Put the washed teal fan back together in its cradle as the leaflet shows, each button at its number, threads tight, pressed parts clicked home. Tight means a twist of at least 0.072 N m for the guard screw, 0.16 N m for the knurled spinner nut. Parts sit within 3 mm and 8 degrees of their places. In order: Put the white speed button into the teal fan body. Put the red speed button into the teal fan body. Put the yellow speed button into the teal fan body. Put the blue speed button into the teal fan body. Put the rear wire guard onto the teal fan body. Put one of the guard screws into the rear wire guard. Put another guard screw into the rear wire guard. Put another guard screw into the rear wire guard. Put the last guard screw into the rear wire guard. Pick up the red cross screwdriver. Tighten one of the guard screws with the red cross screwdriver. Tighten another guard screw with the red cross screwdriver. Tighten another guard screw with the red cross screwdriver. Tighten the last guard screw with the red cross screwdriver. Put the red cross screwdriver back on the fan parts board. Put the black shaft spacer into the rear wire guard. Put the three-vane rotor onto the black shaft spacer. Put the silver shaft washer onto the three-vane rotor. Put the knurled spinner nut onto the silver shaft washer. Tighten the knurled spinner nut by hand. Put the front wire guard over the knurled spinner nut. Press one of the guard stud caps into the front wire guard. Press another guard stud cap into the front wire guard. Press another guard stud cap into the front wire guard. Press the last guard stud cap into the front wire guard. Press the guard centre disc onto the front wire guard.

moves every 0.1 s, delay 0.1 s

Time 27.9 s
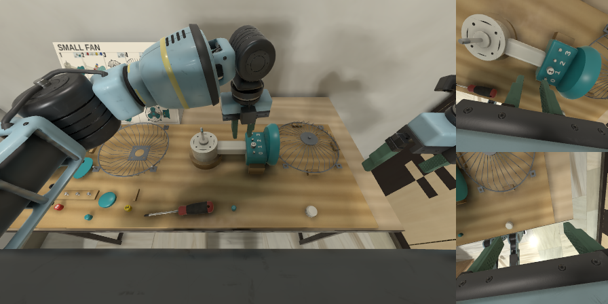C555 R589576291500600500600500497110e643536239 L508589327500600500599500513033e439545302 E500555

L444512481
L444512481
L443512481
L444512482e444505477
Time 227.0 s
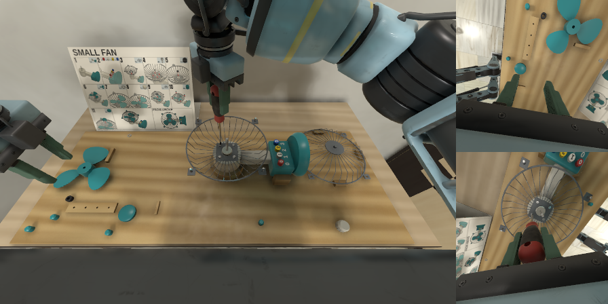C555 R497567330501600500569499427032e564529299 L413575294500600500502500600046e358542245 E500555

R499499500500442500500
R499499500500442500500
R499500500500441500500
R499501500500441500500
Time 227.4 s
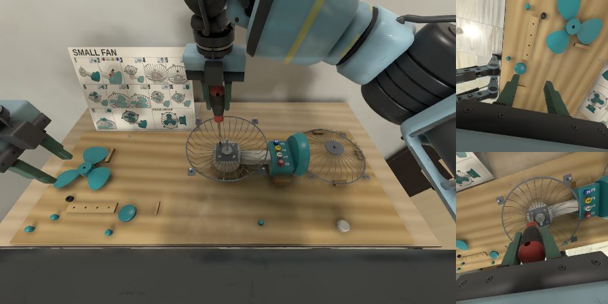C555 R496567330500600501600500494032e564529299 L413575294500600500502500600046e358542245 E500555

R499501500500445500500
R499503500501465500500
R500505500501487500500
hold
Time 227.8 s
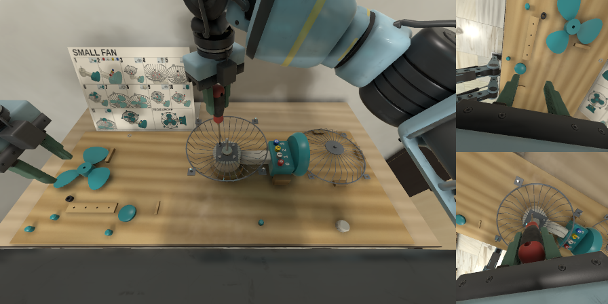C555 R496568330499600501577500564032e564531300 L413575294500600500502500600046e358542245 E500555

R500502500500500500500
hold
hold
R500501500500524500500e503484498
R501502501500549500500
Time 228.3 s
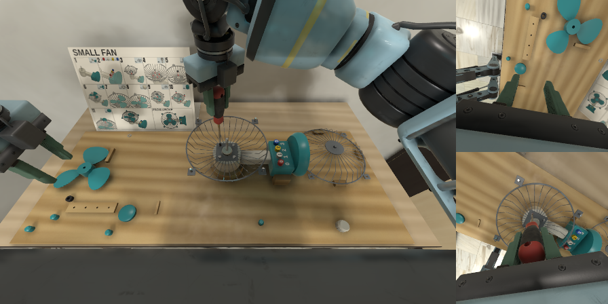C555 R496568330499600501577500564032e565531300 L413575294500600500502500600046e358542245 E500555

R501502501499559500500
R501502500499559500500
R501503500500559500500
R501503500500558500500
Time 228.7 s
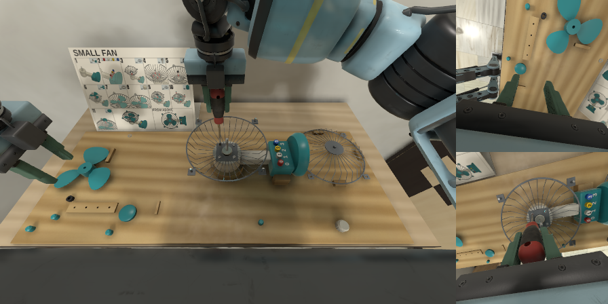C555 R496569330500600501600500502032e565527299 L413575294500600500502500600046e358543245 E500555

R501503500499558500500
R501503500499559500500
R501503499499559500500e501495499
R501503499500559500500
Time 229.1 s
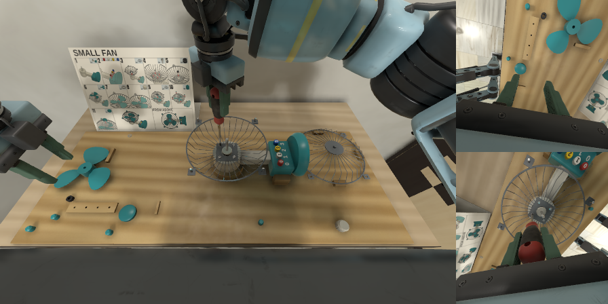C555 R496569330501600500558500418032e565526299 L413575294500600500502500600046e358543245 E500555

R500503499500559500500
R500503499499560500500
R500503499499559500500
R500503499499559500500
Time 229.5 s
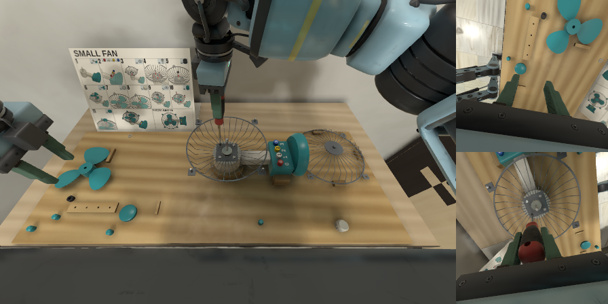C555 R496569330501600500474500403032e565524299 L413576294500600500502500600046e358543245 E500555

R500503499499559500500
R499503499499559500500
R499503499499559500500e501493498
R499503499499559500500
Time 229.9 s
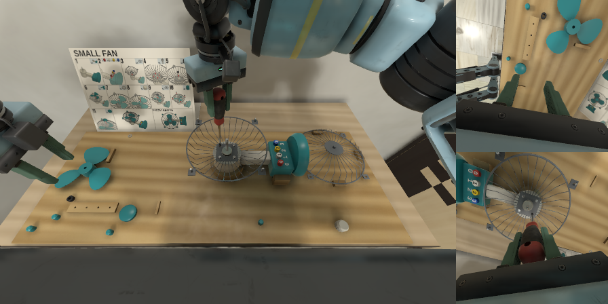C555 R496569330500600499409500457032e566522298 L413576294500600500502500600046e358543245 E500555

R499503500499559500500
R499503500499559500500
R499503500499559500500
R499503500500554500500
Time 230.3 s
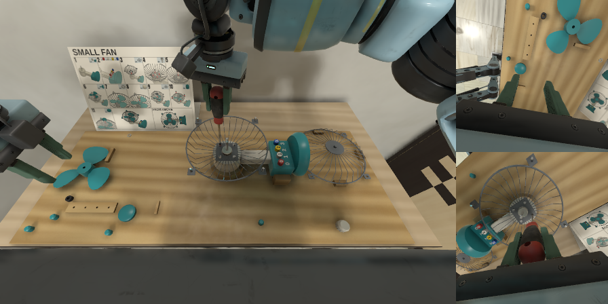C555 R496568329499600499409500542032e566518297 L413575294500600500502500600046e358542245 E500555

R499503500500535500500
hold
R500503501499502500500
hold
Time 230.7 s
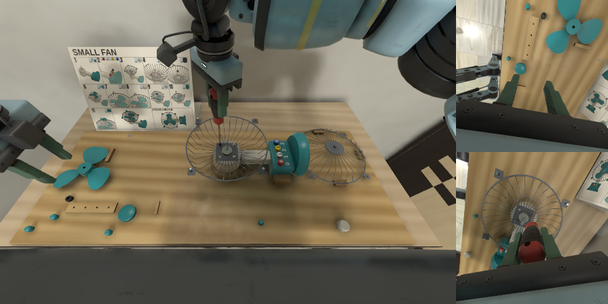C555 R496568329499600500443499582032e566516297 L413575294500600500502500600046e358542245 E500555

R500503500
R500502500
R500499500
R500495500500495500500
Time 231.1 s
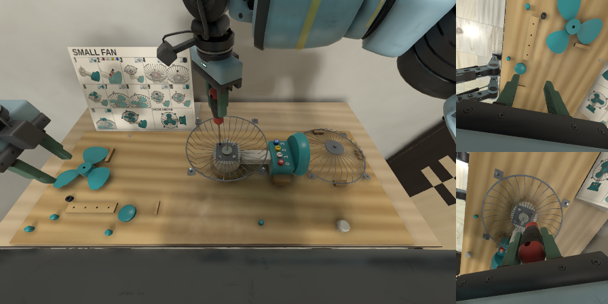C555 R496568329499600500443500582032e566516297 L413575294500600500502500600046e358542245 E500555

R500494499500475500500
R500497499500454500500
R501500499500444500500
R501500500501442500500
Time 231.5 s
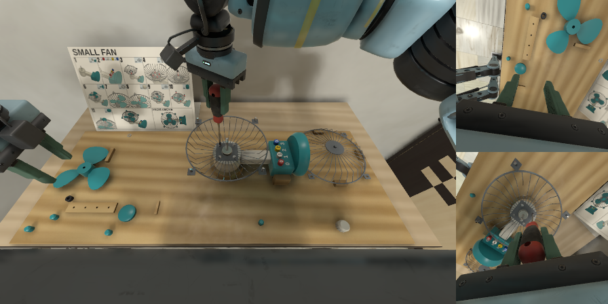C555 R496567329499600499418500558032e565517297 L413575294500600500502500600046e358542245 E500555

R502500500501441500500
R502500500500441500500e500503501
R501499500500441500500
R501500501501441500500
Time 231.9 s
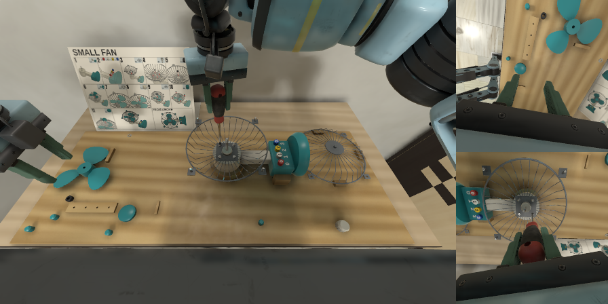C555 R496567329500600499407500464032e566520298 L413575294500600500502500600046e358543245 E500555

R501501501501441500500
R501500501500441500500
R500499501500441500500
R500500501500441500500
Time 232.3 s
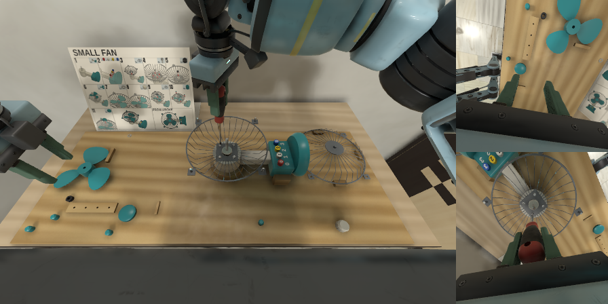C555 R497567329501600499457500410032e566522298 L413575294500600500502500600046e358543245 E500555

R500500501501441500500
R500500501500441500500
R499499501500442500500
R498500501500442500500
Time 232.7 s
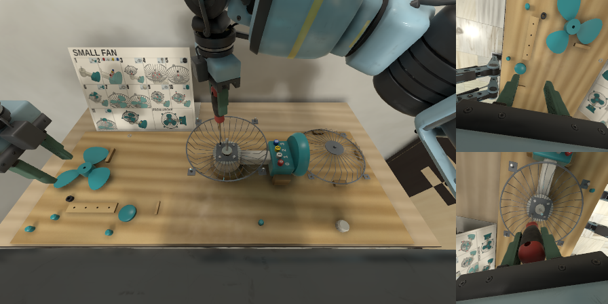C555 R497567330501600500552500414032e565525299 L413575294500600500502500600046e358543245 E500555

R499500500501441500500
R499500500501441500500e500501501
R499499500501442500500
R499500500500441500500
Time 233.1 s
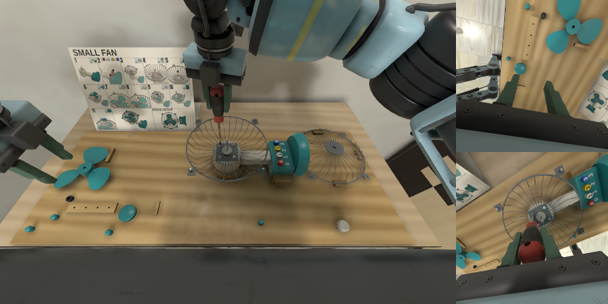C555 R496567330500600501599500484032e565526299 L413575294500600500502500600046e358543245 E500555

R499500500500441499500
R499501500500445499500
R499503499500465500500
R500505500
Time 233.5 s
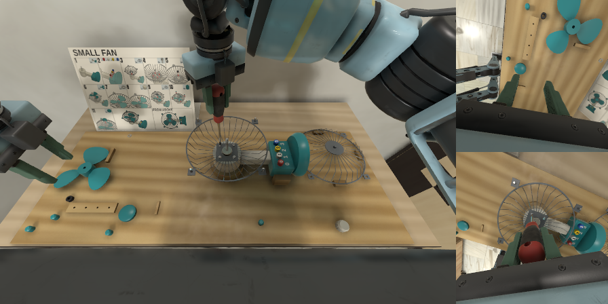C555 R496567330500600501584500555032e565528299 L413575294500600500502500600046e358543245 E500555

R500504500
R500501500500500500500
hold
R500501500
R500501500500504500500
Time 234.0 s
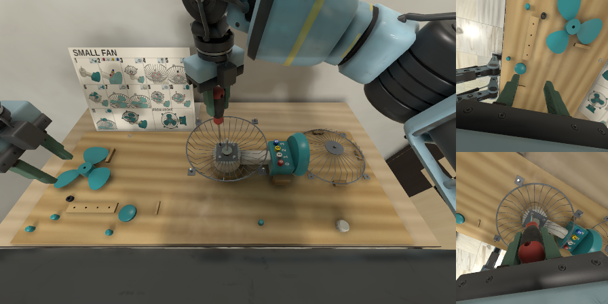C555 R496569330499600501577500564032e565529299 L413575294500600500502500600046e358543245 E500555

R500501500500524500500
R501501501500546500500
R501502501500556500500
R501502500500558500500e502494499
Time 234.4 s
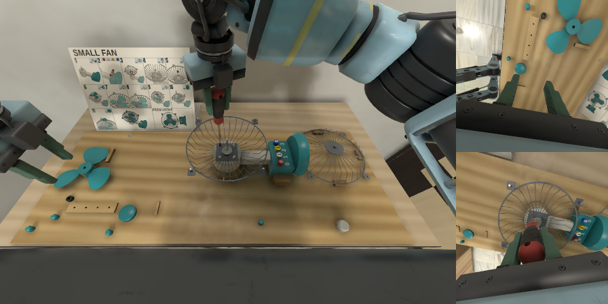C555 R496569330500600501590500544032e565528299 L413575294500600500502500600046e358543245 E500555

R502502500500559500500
R502503500499559500500
R501503500499559500500
R501503499499559500500
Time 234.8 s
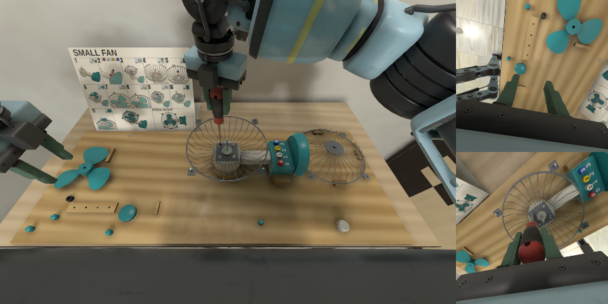C555 R496569330500600501587500450032e565526299 L413575294500600500502500600046e358543245 E500555

R501503499500559500500
R501503499499559500500
R501503499499559500500
R500503499499559500500
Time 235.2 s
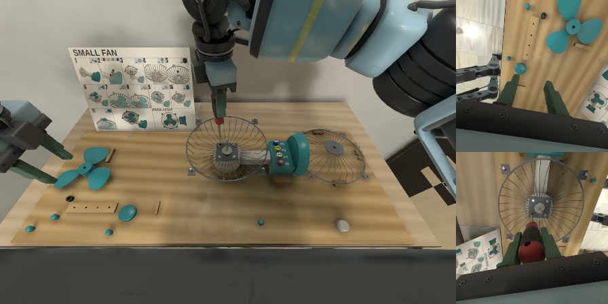C555 R497569330501600500518500402032e566525299 L413575294500600500502500600046e358543245 E500555

R500503499499559500500
R500503499499559500500
R499503499499559500500e500495499
R499503499499559500500
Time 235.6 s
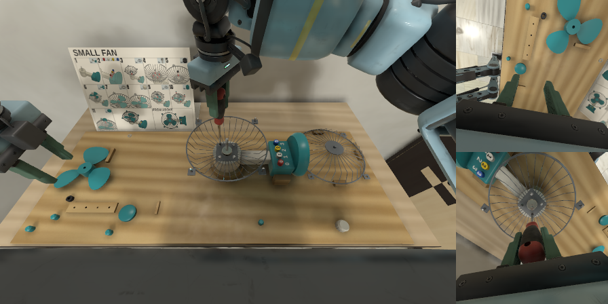C555 R497569330500600500436500423032e566524299 L413575294500600500502500600046e358543245 E500555

R499503499499559500500
R499503499499559500500
R499503500499559500500
R499503500499559500500
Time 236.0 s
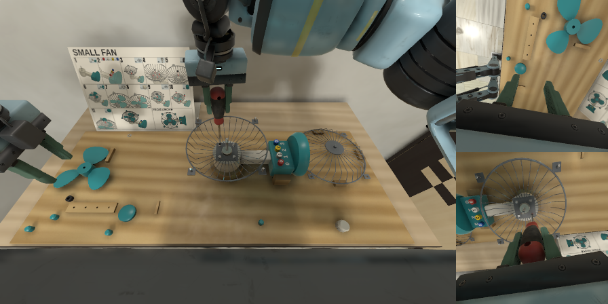C555 R496569329500600499401500489032e566521298 L413575294500600500502500600046e358542245 E500555

R499503500499559500500e499491498
R499503501499555500500
R499503500499535500500
R500503500500513500500
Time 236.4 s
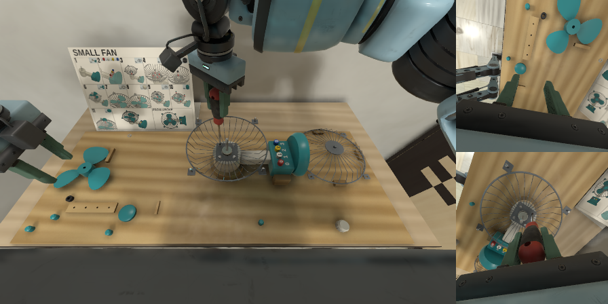C555 R496569329499600500434500575032e566518297 L413575294500600500502500600046e358543245 E500555

hold
hold
R500499500
R500495500499495500500
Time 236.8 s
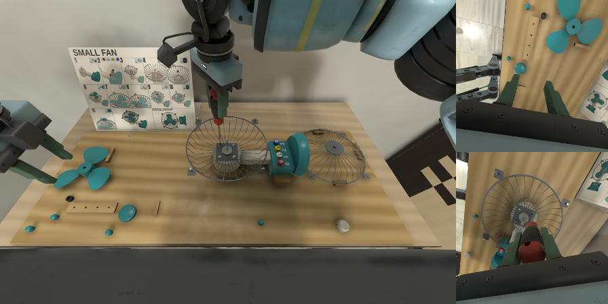C555 R496569329499600500443499582032e566517297 L413575294500600500502500600046e358543245 E500555

R500495500500475500500
R501497499500454500500
R501499499500444500500
R501500500500442500500
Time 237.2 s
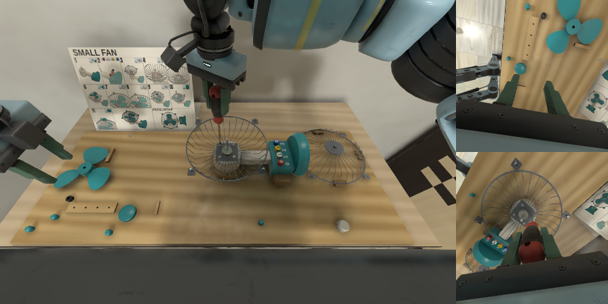C555 R496567329499600499418500557032e566518297 L413575294500600500502500600046e358543245 E500555

R501500500501441500500
R501500501501441500500
R501500501500441500500
R501500500500441500500
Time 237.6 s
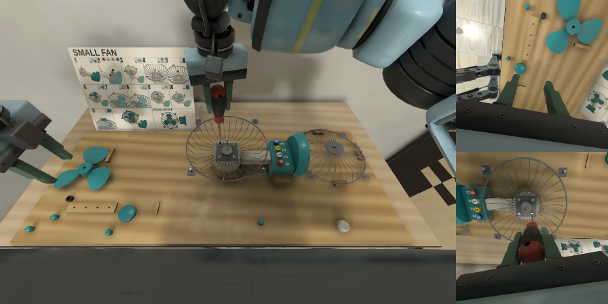C555 R496567329500600499406500465032e566521298 L413575294500600500502500600046e358543245 E500555

R501500501501441500500
R501500501500441500500
R500500501500441500500
R500500501500441500500
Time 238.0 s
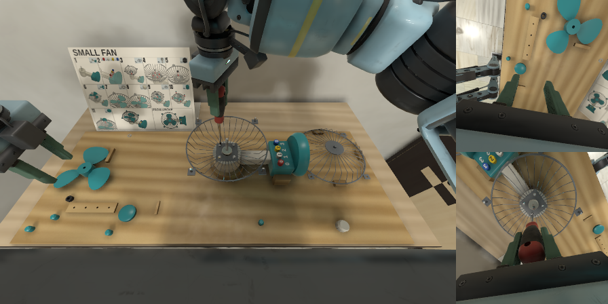C555 R497567330501600499467500406032e565524299 L413575294500600500502500600046e358543245 E500555

R500500501501441500500e500499500
R499499501501441500500
R499499501500441500500
R499500500500442500500
